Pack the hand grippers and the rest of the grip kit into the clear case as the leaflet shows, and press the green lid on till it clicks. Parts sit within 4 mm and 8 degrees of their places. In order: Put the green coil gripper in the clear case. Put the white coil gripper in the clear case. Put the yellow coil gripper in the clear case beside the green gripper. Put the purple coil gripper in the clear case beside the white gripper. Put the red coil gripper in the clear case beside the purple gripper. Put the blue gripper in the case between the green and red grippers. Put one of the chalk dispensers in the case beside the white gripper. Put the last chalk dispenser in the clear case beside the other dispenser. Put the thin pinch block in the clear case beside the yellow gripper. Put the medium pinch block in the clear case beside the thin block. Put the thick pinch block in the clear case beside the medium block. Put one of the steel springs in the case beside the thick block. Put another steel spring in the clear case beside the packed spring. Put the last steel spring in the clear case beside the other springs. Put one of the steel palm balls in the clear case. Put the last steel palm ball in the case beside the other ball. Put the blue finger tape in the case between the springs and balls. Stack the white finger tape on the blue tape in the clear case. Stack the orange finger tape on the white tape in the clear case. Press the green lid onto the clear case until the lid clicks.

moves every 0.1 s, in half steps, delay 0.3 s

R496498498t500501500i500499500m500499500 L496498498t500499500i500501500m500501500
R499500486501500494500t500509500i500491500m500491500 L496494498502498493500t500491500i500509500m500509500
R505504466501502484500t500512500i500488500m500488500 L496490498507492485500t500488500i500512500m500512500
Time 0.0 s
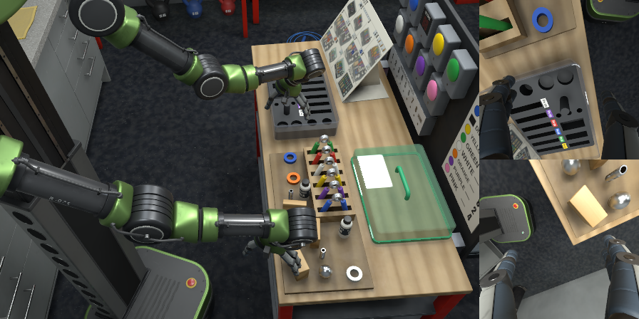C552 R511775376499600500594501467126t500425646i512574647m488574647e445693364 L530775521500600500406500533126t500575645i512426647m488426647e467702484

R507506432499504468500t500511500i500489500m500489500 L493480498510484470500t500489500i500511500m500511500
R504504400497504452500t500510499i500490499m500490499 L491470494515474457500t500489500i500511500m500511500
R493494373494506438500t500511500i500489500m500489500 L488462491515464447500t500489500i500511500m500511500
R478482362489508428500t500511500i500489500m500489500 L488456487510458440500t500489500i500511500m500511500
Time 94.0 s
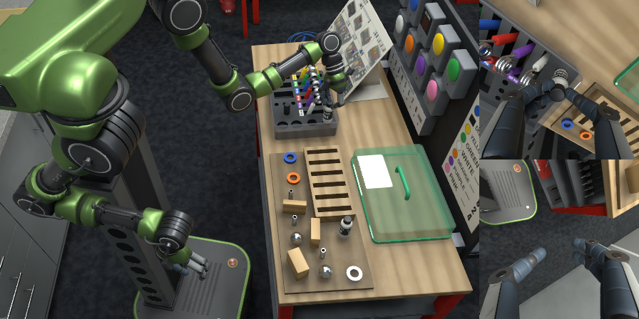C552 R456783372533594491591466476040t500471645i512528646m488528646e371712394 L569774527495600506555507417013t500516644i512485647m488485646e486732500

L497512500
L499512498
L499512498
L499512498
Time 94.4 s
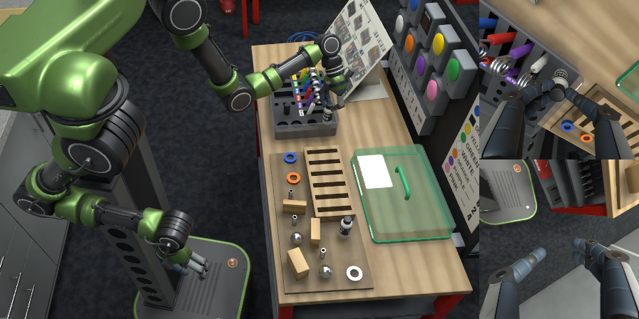C552 R456783372533594491591466476040t500471645i512528646m488528646e371712394 L569776527495600506555507417013t500516644i512485647m488485646e486733500

L498512497
L496514498
L497514500
L497512500
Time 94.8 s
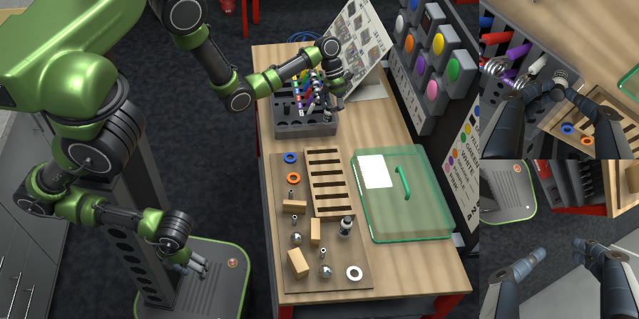C552 R456783372533594491591466476040t500471645i512528646m488528646e371712394 L569779527495600506555507417013t500516644i512485647m488485646e485733500

L499512498
L499512498
L499510498
hold
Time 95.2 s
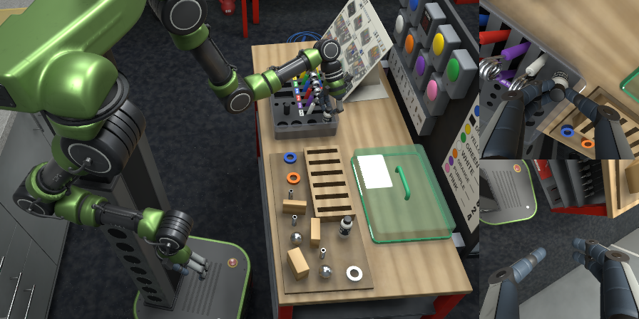C552 R456783372533594491591466476040t500471645i512528646m488528646e371712394 L569781527495600506555507417013t500516644i512485647m488485646e485733500

hold
hold
Lt500490497i500510496m500510496
Lt500497499i500504499m500503499
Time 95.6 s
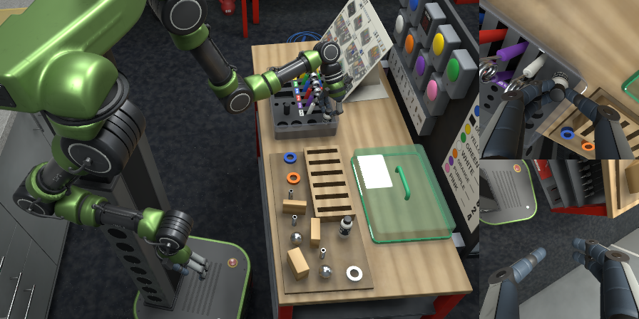C552 R456783372533594491591466476040t500471645i512528646m488528646e371712394 L569783527495600506555507417013t500516644i512485647m488485646e485733499

Lt500501500i500499500m500499500
Lt500502500i500498500m500498500
Lt500503500i500496500m500496500
hold
Lm500498500
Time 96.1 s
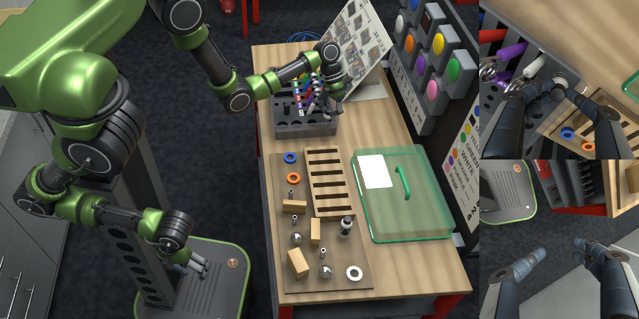C552 R456783372533594491591466476040t500471645i512528646m488528646e371712394 L569783527496600506555507417017t500518645i512484647m488483647e485733499

Lt500499500
L499496498
L499478498
L500456490t500501500i500499500m500499500
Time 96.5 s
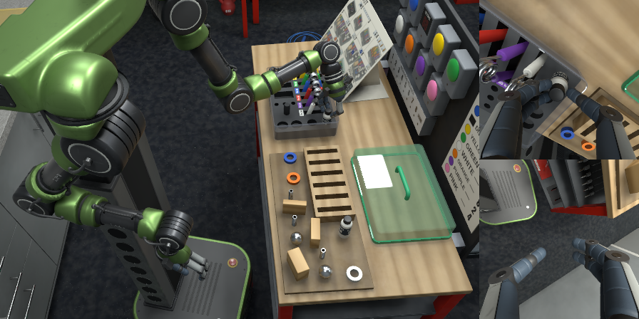C552 R456783372533594491591466476040t500471645i512528646m488528646e371712394 L569783527496600506555507417022t500520645i512481647m488481647e485733499

L500438463
L499434428i500498500
L499446391t500502500m500499500
L499462364499500498500m500499500
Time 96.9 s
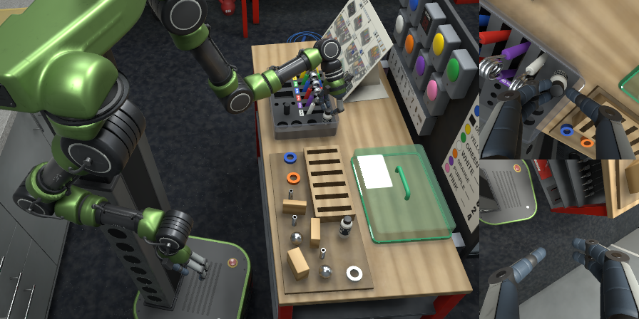C552 R456783372533594491591466476040t500471645i512528646m488528646e371712394 L569777525496600506555507417022t500520645i512480647m488480647e485733499

L497476348t500502500
L497486341
L497492341
L497496341497500500500
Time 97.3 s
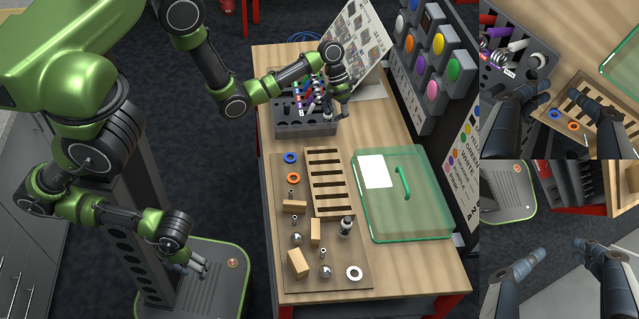C552 R456783372533594491591466476040t500471645i512528646m488528646e371712393 L569770505496600506555507417025t500521645i512479647m488479647e482735493

L497498341
L498500340496500498500
L498502340
L498506340498502497500
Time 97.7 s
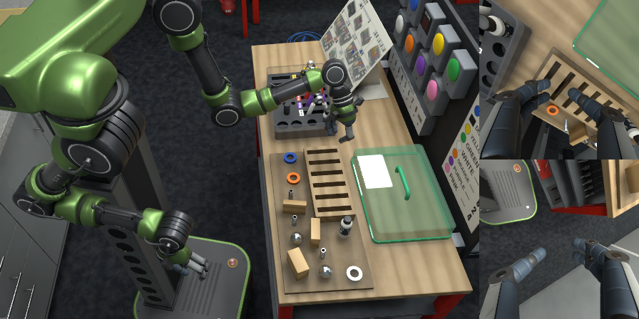C552 R456783372533594491591466476040t500471645i512528646m488528646e371712393 L569769478496600506555507417026t500522645i512479647m488479647e479736486

L498506342
L498508342
L498510342496500498500
L498514345
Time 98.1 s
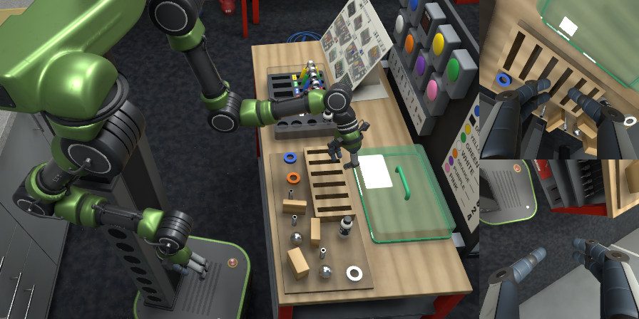C552 R456783372533594491591466476040t500471645i512528646m488528646e371712393 L569770451497600505555506416026t500522645i512479647m488479647e480735480

L498516360
L498518380
L497520412
L499520441
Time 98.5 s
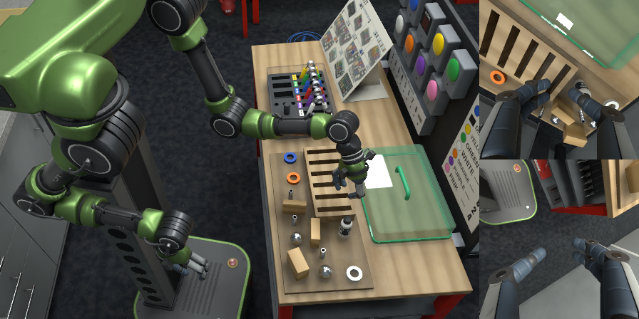C552 R456783371533594491591466476040t500471645i512528646m488528646e371712393 L569772425498600504555505416026t500522645i512479647m488479647e484733473

L497514470
L498506487
hold
hold
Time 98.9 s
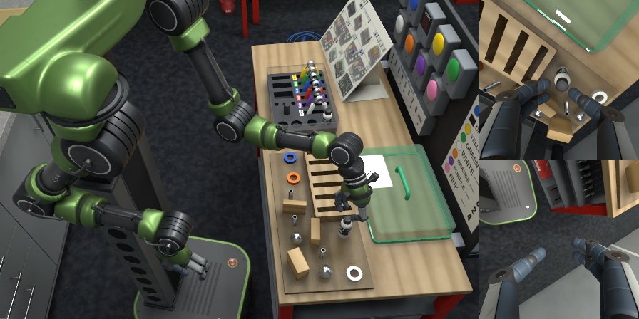C552 R456783371533594491591466476040t500471645i512528646m488528646e371712394 L569776412498600504555505416026t500522645i512479647m488479647e487732468

hold
hold
L500500503
hold
hold
L498498504
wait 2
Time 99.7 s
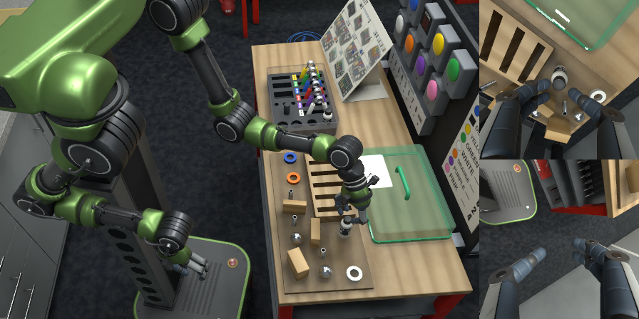C552 R456783371533594491591466476040t500471645i512528646m488528646e371712394 L569776412498600503555504416026t500522645i512479647m488479647e487732468

hold
L502514499
L503530498
L503540498
L500540500t500497501i500505500m500504500
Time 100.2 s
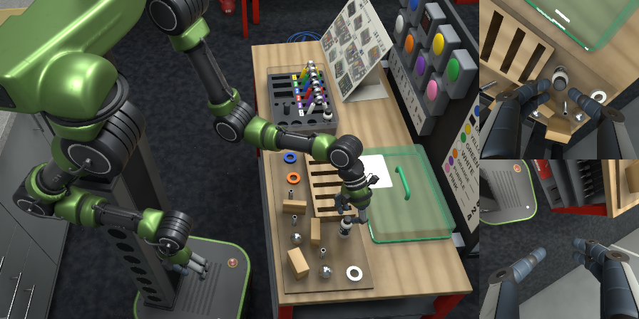C552 R456783371533594491591466476040t500471645i512528646m488528646e371712394 L569776412498600503555504416026t500522645i512479647m488479647e487732468

L498528501499500498500t500496501i500506500m500505500
Lt500496500m500505500
Lt500494500i500506500m500505500
Lt500494500i500506500m500505500
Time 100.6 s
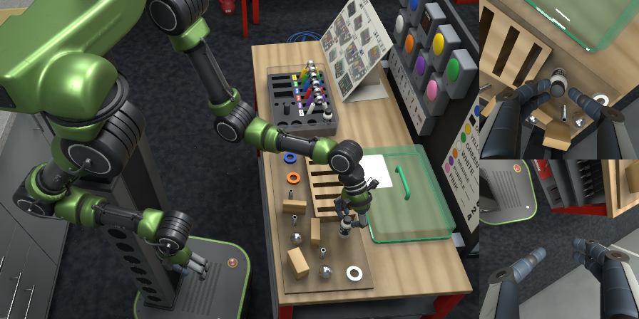C552 R456783371533594491591466476040t500471645i512528646m488528646e371712394 L570782412498600504555504416023t500521645i512480647m488480647e487732468

Lt500499499i500502499m500501499
Lt500494497i500506497m500505498
Lt500488494i500510495m500510496
L500494500t500483493i500513495m500512496
